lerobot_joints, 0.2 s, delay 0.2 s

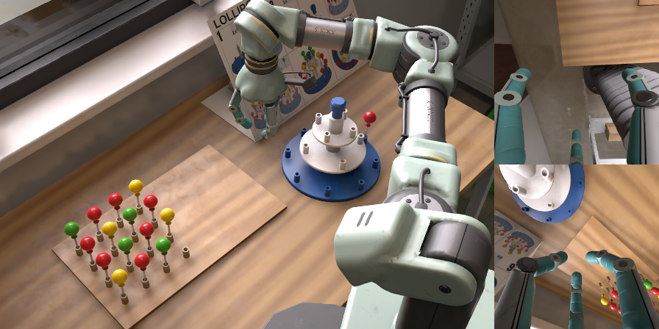R joints 88 89 -82 99 -129 117 81, 359 -562 953, 0 -1 -100, 34 94 -1, 34, tips 0 -25 147, 21 12 146, -22 12 146. L joints 116 41 -90 113 -107 121 -58, 415 180 1103, 0 0 -100, 0 -100 0, 142, tips 0 82 147, 71 -41 147, -71 -41 147. Torso joints 339. Base. Camera 87 348 1887, 21 -64 -74, -95 -31 0
{"right_j1.pos": 87.8, "right_j2.pos": 88.7, "right_j3.pos": -82.4, "right_j4.pos": 99.4, "right_j5.pos": -129.1, "right_j6.pos": 117.4, "right_j7.pos": 81.1, "right_grip.pos": 24, "right_thumb_x.pos": 0.0, "right_thumb_y.pos": -24.6, "right_thumb_z.pos": 146.5, "right_index_x.pos": 21.3, "right_index_y.pos": 12.3, "right_index_z.pos": 146.3, "right_middle_x.pos": -21.8, "right_middle_y.pos": 12.4, "right_middle_z.pos": 146.2, "left_j1.pos": 115.8, "left_j2.pos": 41.4, "left_j3.pos": -90.3, "left_j4.pos": 112.8, "left_j5.pos": -107.0, "left_j6.pos": 120.8, "left_j7.pos": -58.3, "left_grip.pos": 100, "left_thumb_x.pos": 0.0, "left_thumb_y.pos": 82.0, "left_thumb_z.pos": 146.6, "left_index_x.pos": 71.1, "left_index_y.pos": -41.0, "left_index_z.pos": 146.5, "left_middle_x.pos": -71.1, "left_middle_y.pos": -41.0, "left_middle_z.pos": 146.5, "t1.pos": 338.7, "forward.pos": 0.0, "left.pos": 0.0, "turn_left.pos": 0.0}

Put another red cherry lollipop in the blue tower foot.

{"right_j1.pos": 89.1, "right_j2.pos": 74.0, "right_j3.pos": -88.0, "right_j4.pos": 97.2, "right_j5.pos": -126.3, "right_j6.pos": 111.0, "right_j7.pos": 99.3, "right_grip.pos": 24, "right_thumb_x.pos": 0.0, "right_thumb_y.pos": -24.4, "right_thumb_z.pos": 146.6, "right_index_x.pos": 21.5, "right_index_y.pos": 11.9, "right_index_z.pos": 146.3, "right_middle_x.pos": -21.0, "right_middle_y.pos": 11.8, "right_middle_z.pos": 146.2, "left_j1.pos": 115.6, "left_j2.pos": 41.4, "left_j3.pos": -90.0, "left_j4.pos": 112.9, "left_j5.pos": -107.1, "left_j6.pos": 121.0, "left_j7.pos": -58.3, "left_grip.pos": 100, "left_thumb_x.pos": 0.0, "left_thumb_y.pos": 82.0, "left_thumb_z.pos": 146.6, "left_index_x.pos": 71.1, "left_index_y.pos": -41.0, "left_index_z.pos": 146.5, "left_middle_x.pos": -71.1, "left_middle_y.pos": -41.0, "left_middle_z.pos": 146.5, "t1.pos": 339.1, "forward.pos": 0.0, "left.pos": 0.0, "turn_left.pos": 0.0}
